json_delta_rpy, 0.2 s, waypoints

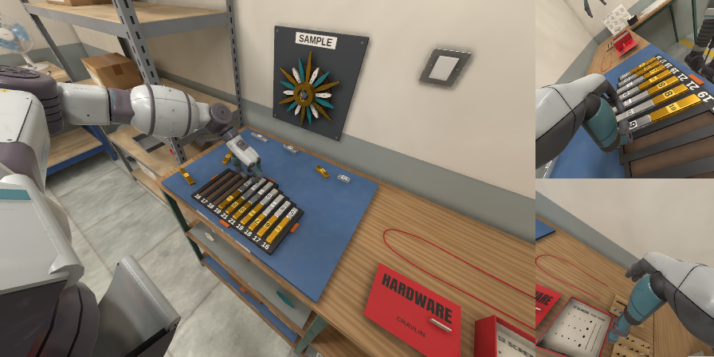R 556 -414 320, 0 0 -100, 100 0 0, 119, tips 21 -14 152, 30 130 154, 6 130 155. L 563 457 65, 2 -12 -99, -11 99 -12, 9, tips 24 -37 133, 26 -79 136, 9 -55 84. Base. Head 39 44. Camera 167 52 619, 56 45 -70, 63 -78 0

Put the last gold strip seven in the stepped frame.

{"right": {"position": {"x": 0.7, "y": -0.4, "z": -0.6}}, "left": {"position": {"x": 36.0, "y": -26.3, "z": 8.4}, "rotation": {"roll": 1.2, "pitch": 0.2, "yaw": 8.9}, "grip": 0.08, "thumb": {"thumb_x": 0.1, "thumb_y": 0.3, "thumb_z": 0.0}, "index": {"index_x": -0.3, "index_y": -0.4, "index_z": 0.0}, "middle": {"middle_x": 0.0, "middle_y": -0.1, "middle_z": 7.4}}, "base": {"forward": 0.0, "left": 0.2, "turn_left": 0.0}}
